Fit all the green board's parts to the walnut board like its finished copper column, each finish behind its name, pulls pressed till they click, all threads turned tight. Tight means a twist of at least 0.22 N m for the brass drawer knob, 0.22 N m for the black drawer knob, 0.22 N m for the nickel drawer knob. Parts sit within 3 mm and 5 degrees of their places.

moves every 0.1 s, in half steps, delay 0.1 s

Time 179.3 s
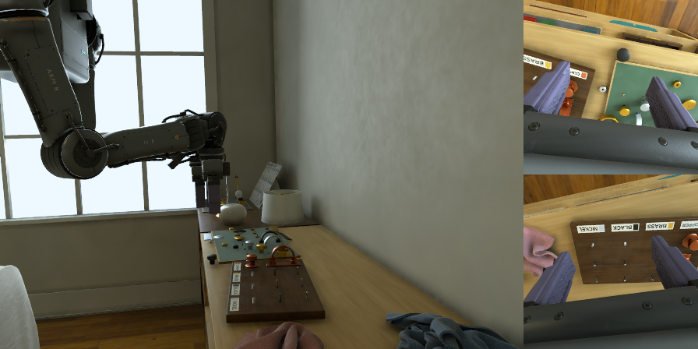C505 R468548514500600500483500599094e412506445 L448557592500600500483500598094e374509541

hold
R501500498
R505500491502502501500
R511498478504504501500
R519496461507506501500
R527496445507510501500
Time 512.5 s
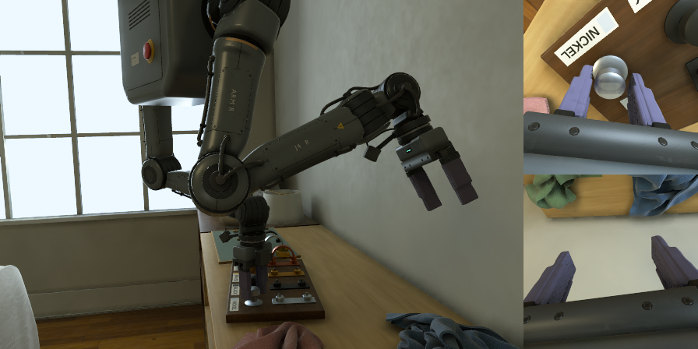C505 R584533429539590480485527595094e483520417 L493601500500600500556500583044e424525552

L500500500498396499500
L500500500501396498500
L501500498501398498500
L501500498500398500500
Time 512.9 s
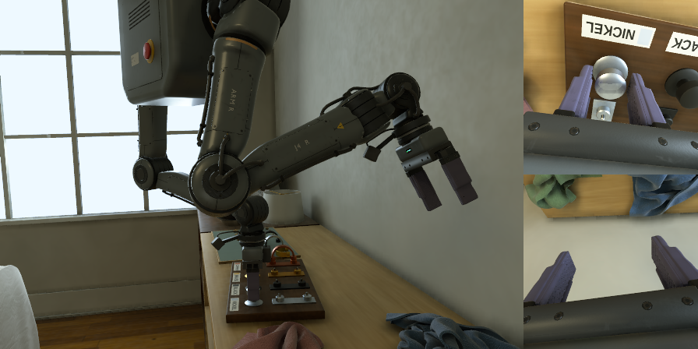C505 R584533428539590480485527595094e483520417 L493601500500600500479500598044e420525549

L500500500500396500500
L500500500500396500500
L500500500500398500500
L500500500501398498460
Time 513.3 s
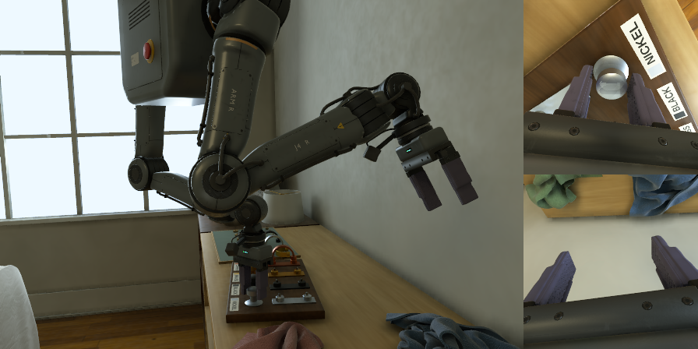C505 R584533429539590480485527595094e482520417 L493601500500600499415500552044e417525543

L500500500503398500460
L500500500502404501460
L500500500500442500500
L500500500500482500500e502500501
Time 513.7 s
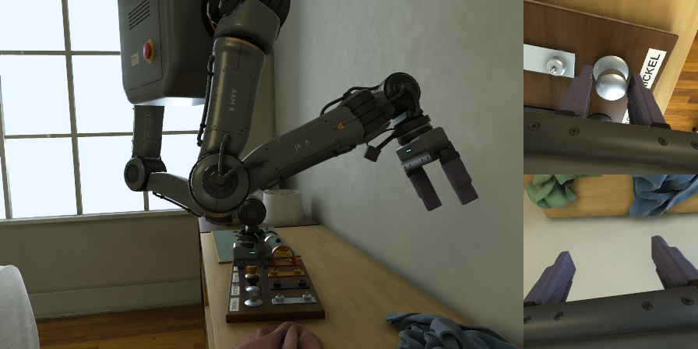C505 R584533428539590480485527595094e483520417 L493601500500600500402500481043e418525536

L502500501500498500464
L502500501
hold
hold
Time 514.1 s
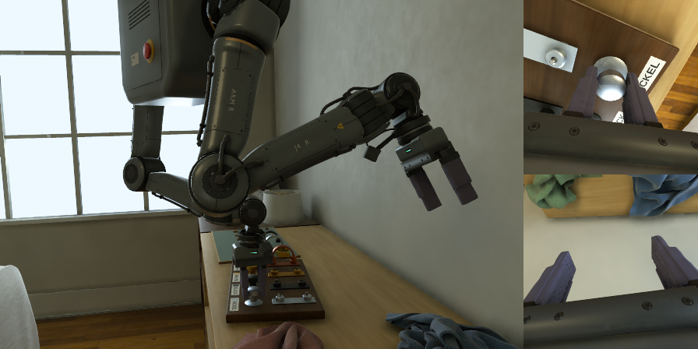C505 R584533428539590480485527595094e483520417 L493601500500600500402499478033e418525537

L502500501501546498500
L502500501501590498500
L503500503500604500500
L503500503501606498500
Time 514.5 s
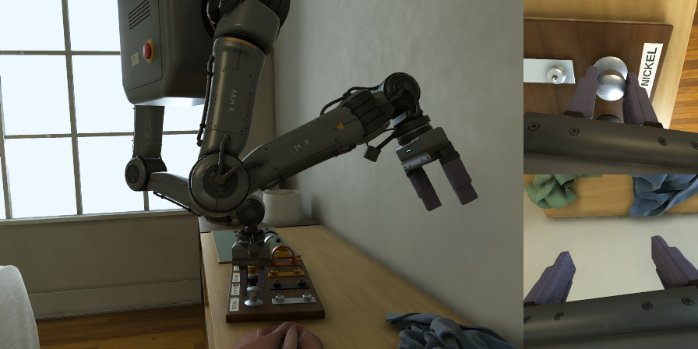C505 R584533429539590480485527595094e483520417 L493601500499600500405499531033e418525542

L504500501501606498500
L504500501500606500500
L504500501500606500500
L504500501500606497500
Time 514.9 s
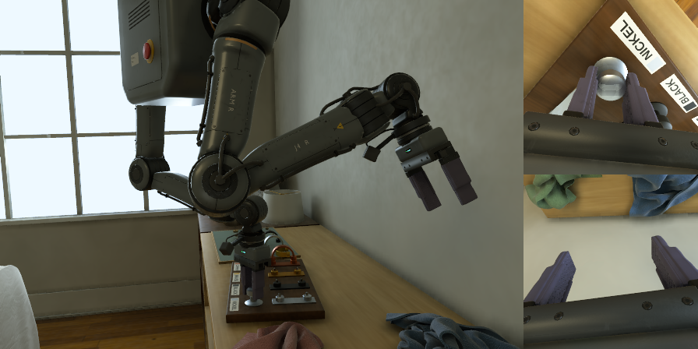C505 R584533429539590480485527595094e483520417 L492601500499600500457500590033e419525548

L504500501500606497500
L506498499500606500500
L506498499500606500500
L506498499498606499500
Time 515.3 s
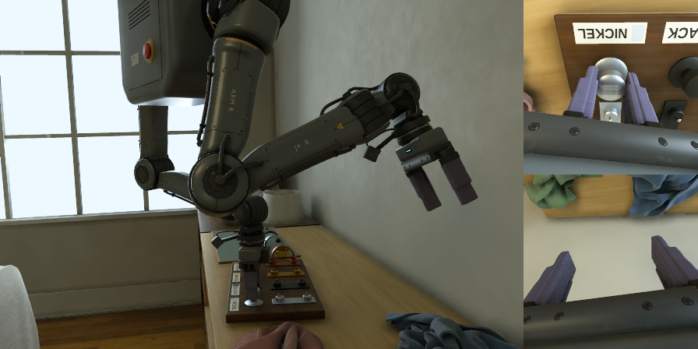C505 R584533429539590480485527595094e483520417 L492601500500600500535500594033e422525551

L504498498498606499500
L504498498498600499500
L504498498498576499500
L504498498498550499500
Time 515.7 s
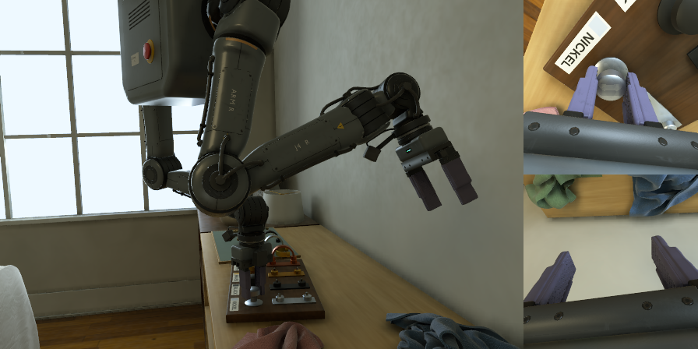C505 R584533429539590480485527595094e483520417 L493601501500600500588500548033e427525554

L504498498498538499500e522498508
L504498498500536500500
L503498497500536500500
L503498497498540499500
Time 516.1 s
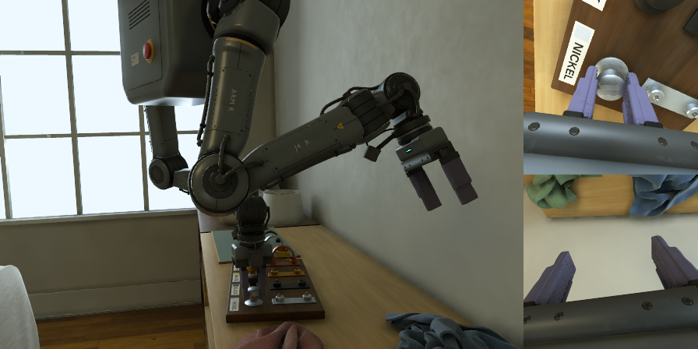C505 R584533429539590480485527595094e483520417 L493601501500600500598500522033e431524556

L503498497498566499500
L503498497500592500500
L503498497500604500500
L503498497500606500500
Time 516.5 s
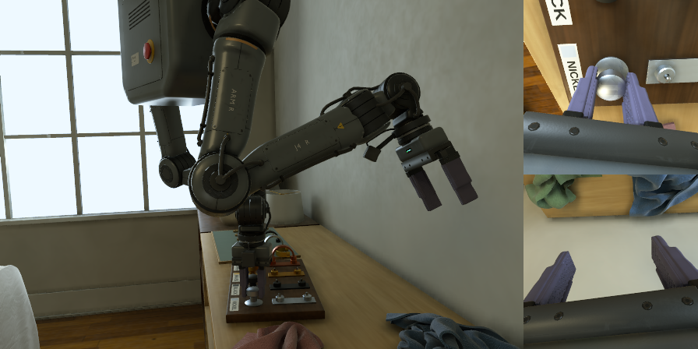C505 R584533429539590480485527595094e483520417 L493601501500600500592500461033e440523560

L503498497500606500500
L503498497500602500511
L501498498500576500500
L501498498500550500500
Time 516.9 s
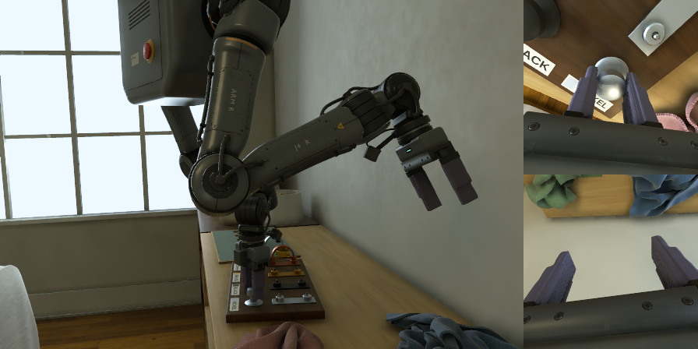C505 R584533429539590480485527595094e482520417 L493601500500600500544500410033e453519565

L501498498500538500500
L501498498500536500500
L500500500500536500500
L500500500500532500500
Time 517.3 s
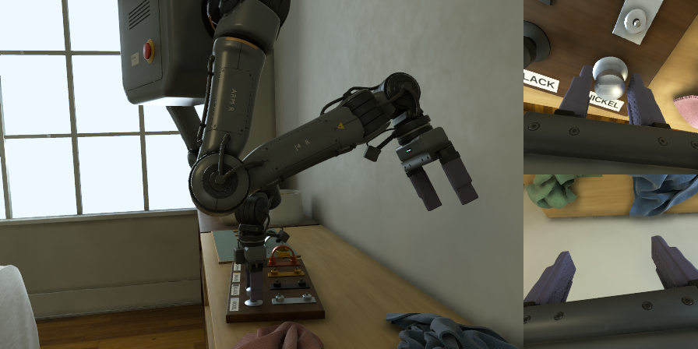C505 R584533428539590480485527595094e483520417 L493601500500600500517500401044e459516567

L500500500500518500500
L498500499500506500500
hold
hold
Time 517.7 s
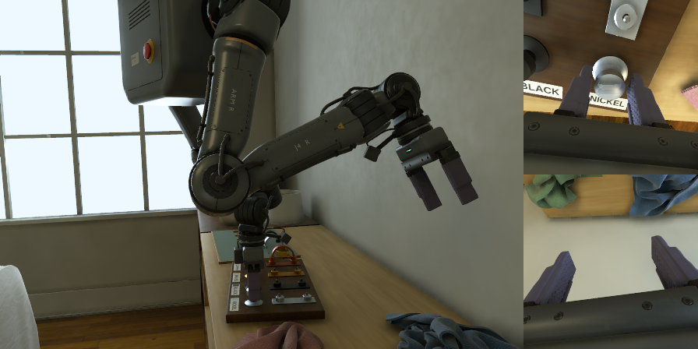C505 R584533428539590480485527595094e483520417 L493601500500600500508500400044e460516567

L502500501500454500500
L500500500500408500500
L496500499499396502500
L500500500500394500500
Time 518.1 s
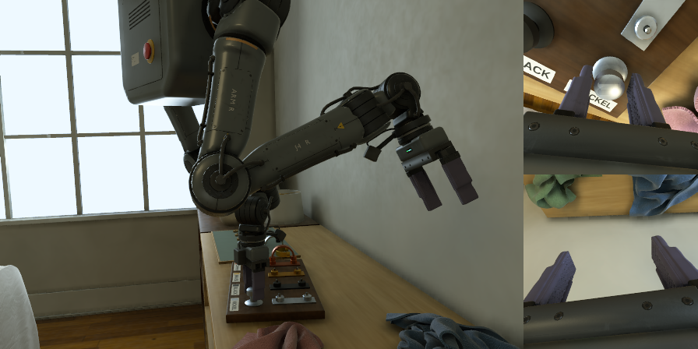C505 R584533428539590480485527595094e482520417 L493601500500600499559500419044e451520564

L502500501501394498500
L500500500500396500500
L500500500500396500500
L500500500501394498500
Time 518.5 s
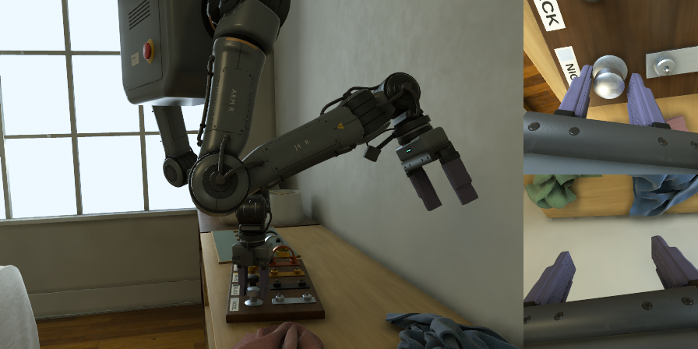C505 R584533428539590480485527595094e483520417 L493601500500600499599500488044e437524558

L500500500501394498500
L500500500500396500500
L500500500500396500500
L500500500501396498500
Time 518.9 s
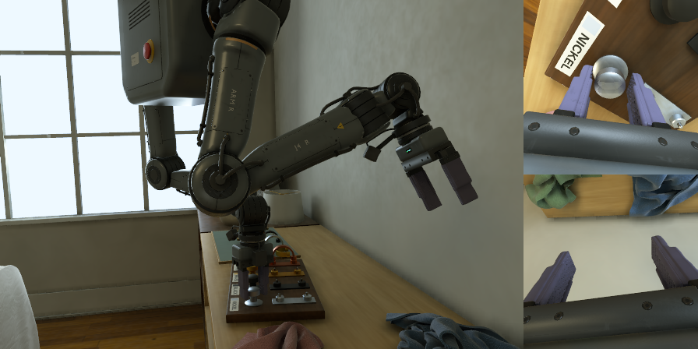C505 R584533428539590480485527595094e483520417 L493601500499600500576501565044e427525553

L500500500501396498500
L500500500500396500500
L500500500500396500500
L500500500501396498500
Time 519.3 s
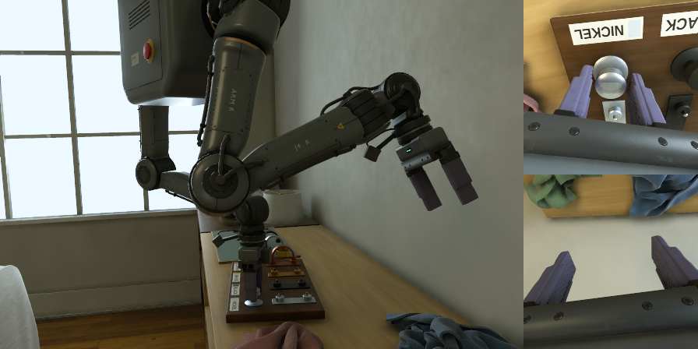C505 R584533428539590480485527595094e482520417 L493601500499600500505500600044e421525550

L500500500501396498500
L502498501501396498500
L501498498500396500500
L501500498500396500500
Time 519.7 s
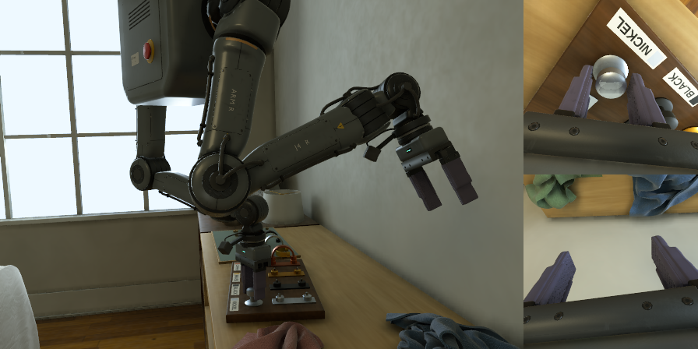C505 R584533429539590480485527595094e482520417 L493601500499600500431500572044e418525546

L500500500501394498500
L500500500501396498460
L500500500500396500460
L500500500500402500460
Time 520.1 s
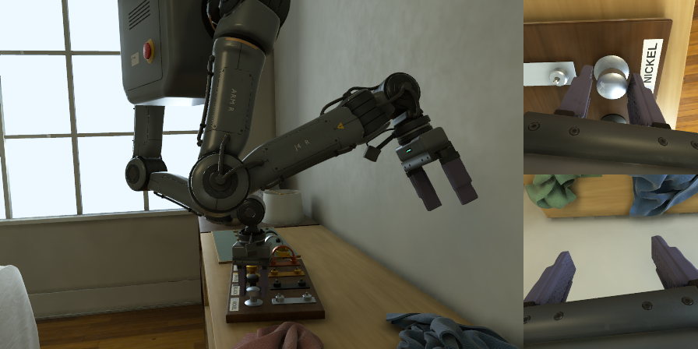C505 R584533429539590480485527595094e483520417 L493601500500600499400500498044e417525539

L500500500502440501500
L502502501503482500465
hold
hold
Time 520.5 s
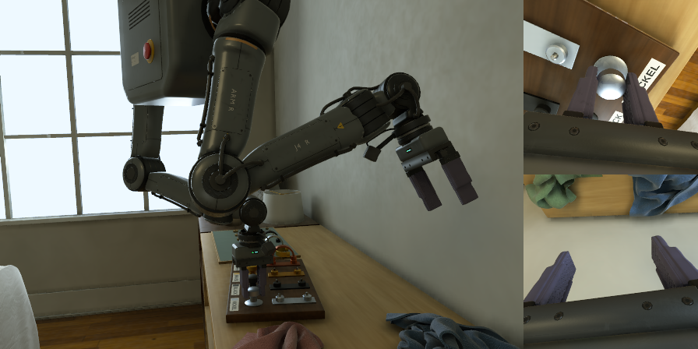C505 R584533428539590480485527595094e482520417 L493601500500600500404500471033e418525536

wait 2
L502502501500548500500
L502502501500594500500
L502502501500610500500
L503500500500612500500
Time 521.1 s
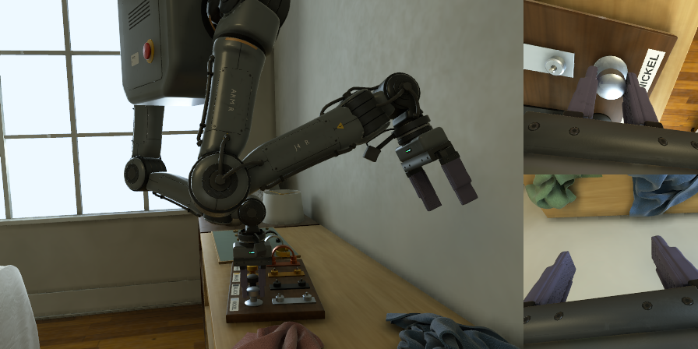C505 R584533429539590480485527595094e483520417 L493601500500600500401500515033e418525541

L504500501500612500500
L504500501500610500500
L504500501500610500500
L504500501500610500500
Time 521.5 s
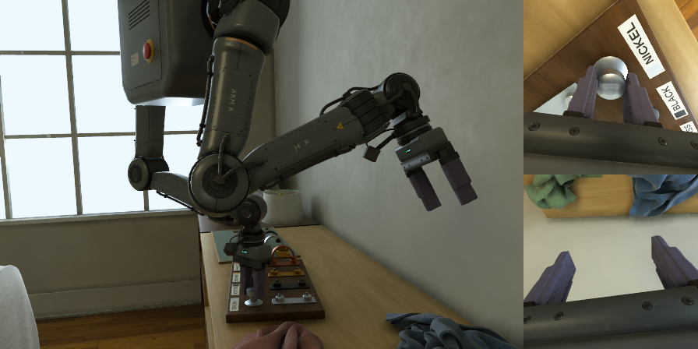C505 R584533429539590480485527595094e483520417 L493601500499600500444500583033e419525547

L504500501498612499500
L506500499498612499500
L506500499498612499500e525500523
L504500498498610499500
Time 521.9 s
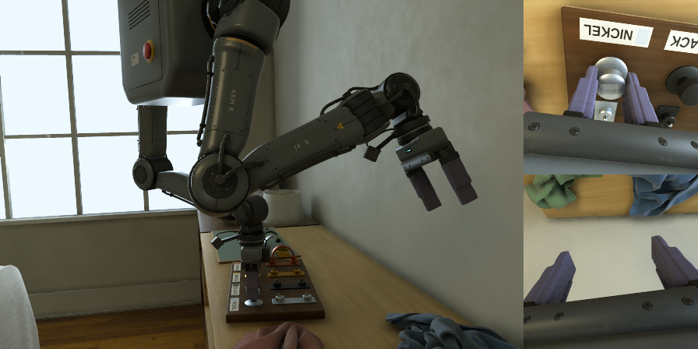C505 R584533429539590480485527595094e483520417 L493601500499600500524500597033e422525551

L504500498498610499500
L504500498498612499500
L504500498498612499500
L504500498498610499500
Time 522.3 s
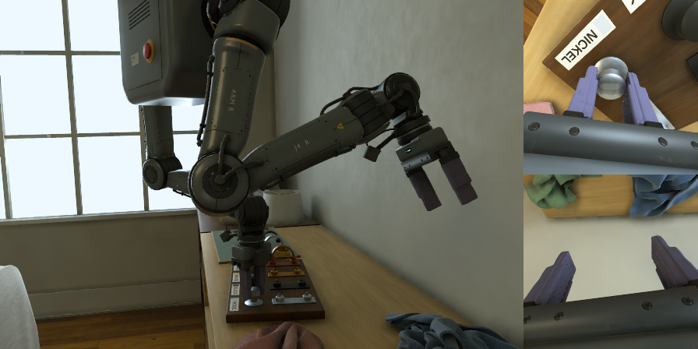C505 R584533429539590480485527595094e483520417 L493601500500600500588500548033e429525555

L504500498498612499500
L503500497498612499500
L503500497498612499500
L503500497500610500500
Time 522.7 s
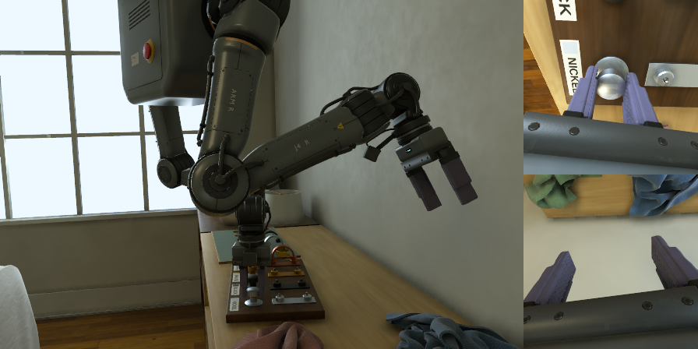C505 R584533429539590480485527595094e483520417 L493601500500600500595500468033e441523560

L503500497500610500500
L503500497500612500511
L503500497500612500500
L501500498500604500500
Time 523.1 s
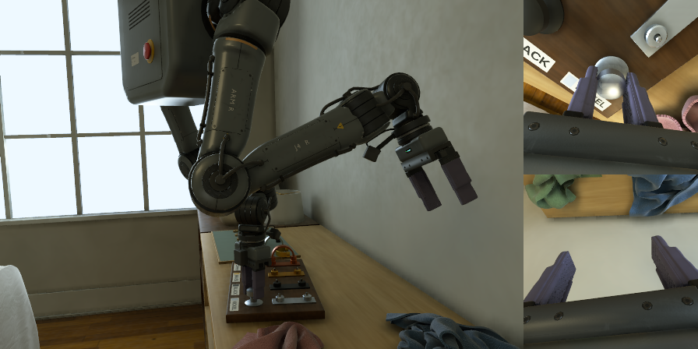C505 R584533429539590480485527595094e483520417 L493601500500600500540500409033e457517566

L501500498500566500500
hold
hold
hold
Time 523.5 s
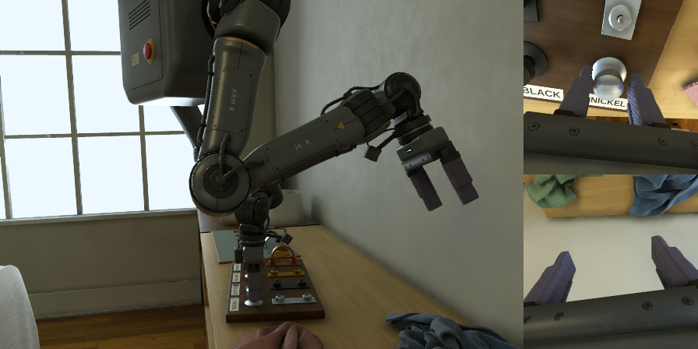C505 R584533428539590480485527595094e483520417 L493601500500600500503500400044e462515567

hold
hold
hold
L500500500500456500500
L500500500500410500500
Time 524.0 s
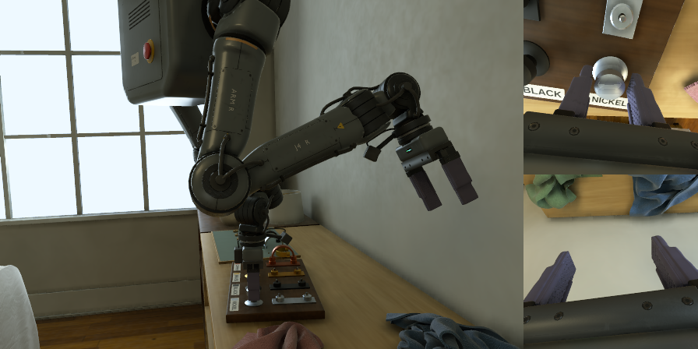C505 R584533429539590480485527595094e482520417 L493601500500600500507500400044e459516567

L497500500500394500500
L500500500500394500500
L500500500500396500500e429524473
L500500500501396498500
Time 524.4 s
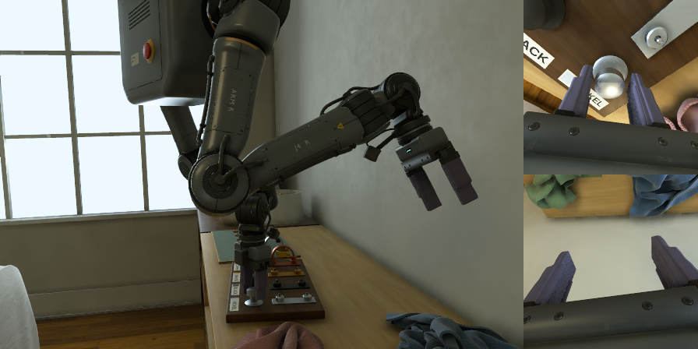C505 R584533428539590480485527595094e482520417 L493601500499600500577500436044e445522561

L498500499501394498500
L500500500500394500500
L502500501500394500500
L502500501501396498500
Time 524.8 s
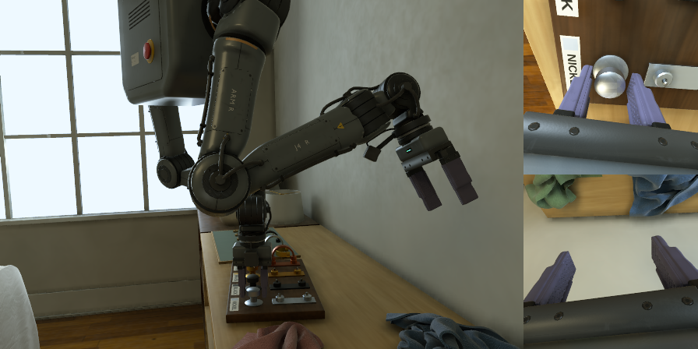C505 R584533429539590480485527595094e483520417 L493601500499600500599501513044e431525555

L500500500501396498500
L500500500501396498500
L500500500501396498500
L500498500498394499500
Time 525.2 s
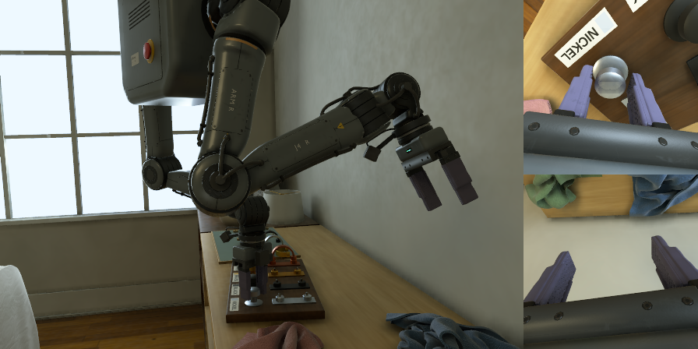C505 R584533428539590480485527595094e482520417 L493601500500600500558500581044e424525552

L500500500498394499500
L500500500501396498500
L501500498501396498500
L501500498500396500500
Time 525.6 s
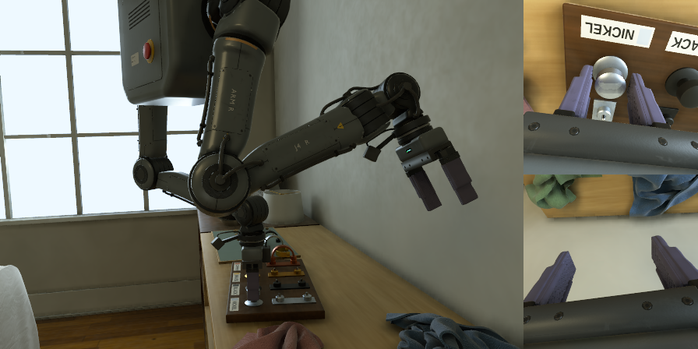C505 R584533428539590480485527595094e482520417 L493601500500600500480500598044e420525549

L500500500500394500500
L500500500500394500500
L500500500500396500500
L500500500502396501460
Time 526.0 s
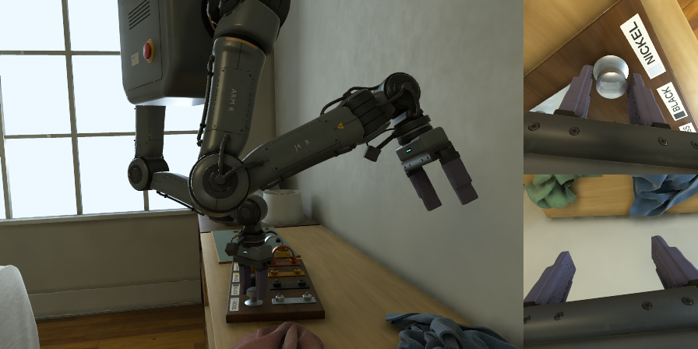C505 R584533429539590480485527595094e482520417 L493601500500600499414500552044e417525543

L500500500503396500460e503500477
L501500498501402498460
L500500500500440500500
hold
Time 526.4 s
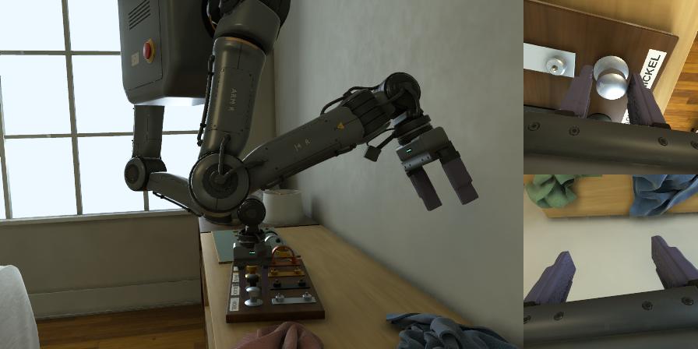C505 R584533429539590480485527595094e482520417 L493601500500600500402500480042e417524537

L500500503501498498465
hold
hold
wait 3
L502500501500546500500
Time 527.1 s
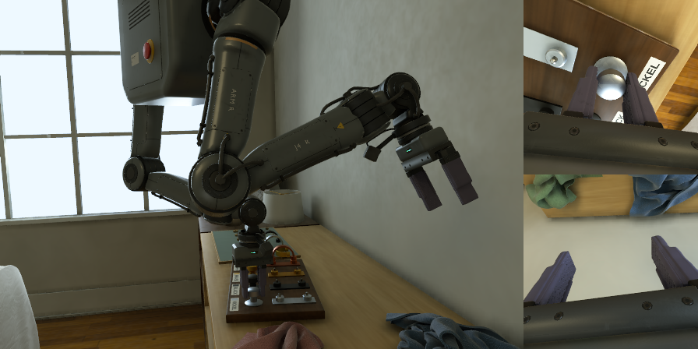C505 R584533428539590480485527595094e482520417 L493601500500600500403500477033e417524537

L503500503500592500500
L503500503501606498500
L503500503501606498500
L503500503501606498500
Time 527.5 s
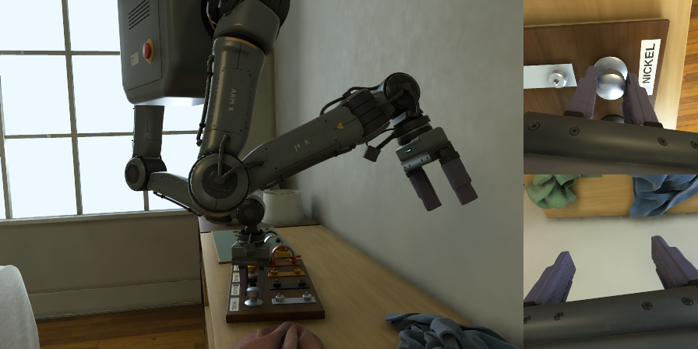C505 R584533428539590480485527595094e482520417 L493601500500600500408500540033e418525544

L504500501501606498500
L504500501501606498500
L504500501501608498500
L504500501500608497500
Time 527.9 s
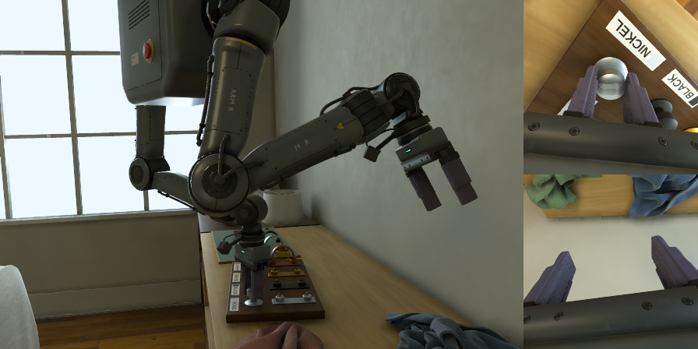C505 R584533429539590480485527595094e482520417 L492601500499600500465500594033e419525549

L506500499498606499500
L506500499498606499500
L506500499498608499500
L507500498498608499500e535500521
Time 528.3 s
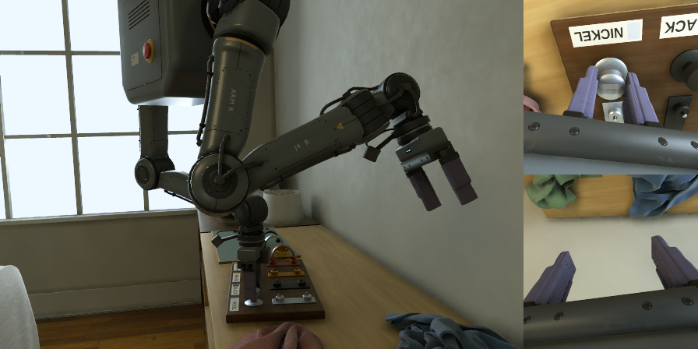C505 R584533429539590480485527595094e482520417 L492601500500600500544500590033e423525552

L505500497498606499500
L505500497498606499500
L505500497498606499500
L504500495498608499500
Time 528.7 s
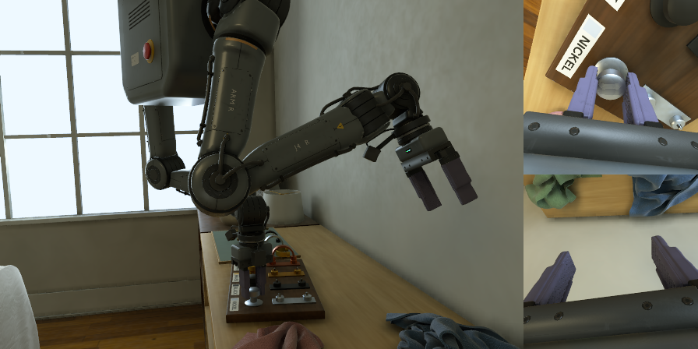C505 R584533429539590480485527595094e483520417 L493601501500600500595500530033e432524556

L504500495498608499500
L504500495498608499500
L503500497498608499500
L501500496500606500500
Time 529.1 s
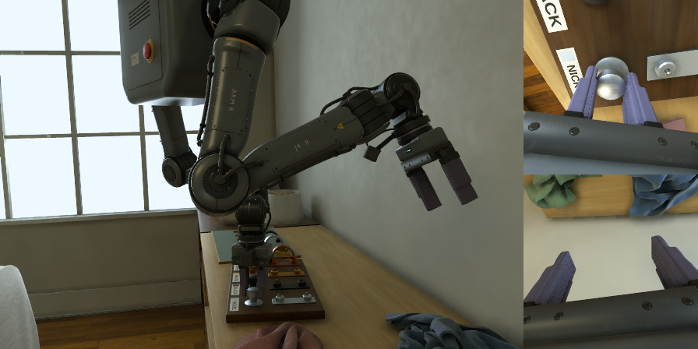C505 R584533429539590480485527595094e483520417 L493601501500600500587500451033e445522562

L501498496500606500511
L501498496500608500500
L500498497500600500500
L500500500500562500500
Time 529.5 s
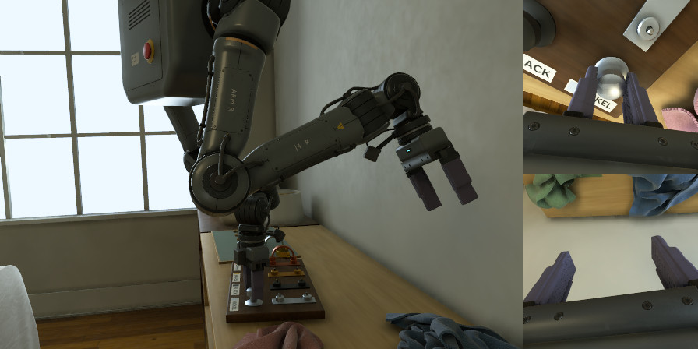C505 R584533429539590480485527595094e483520417 L493601500500600500525500403044e460516567

hold
hold
L498500499
hold
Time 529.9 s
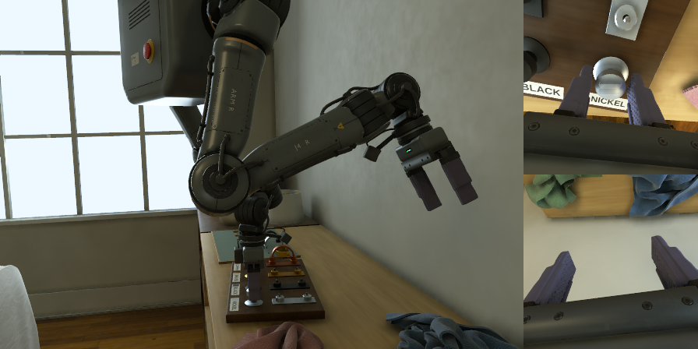C505 R584533428539590480485527595094e482520417 L493601500500600500508500400044e461515567

hold
hold
L500500500500458500500
L500500500500414500500
L497500500500400500500
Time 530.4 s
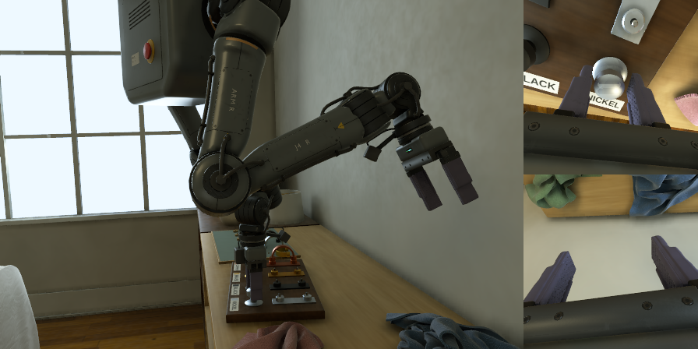C505 R584533429539590480485527595094e483520417 L493601500500600500539500408044e456518566

L500500500500400500500
L502500501500400500500
L500500500500400500500e432520472
L500500500501400498500
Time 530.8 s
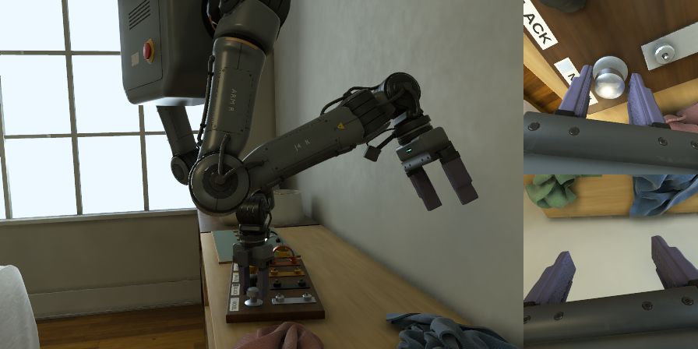C505 R584533429539590480485527595094e482520417 L493601500499600499593500462044e441523560

L500500500501400498500
L500500500501400498500
L500500500500400500500
L501500498500402500500
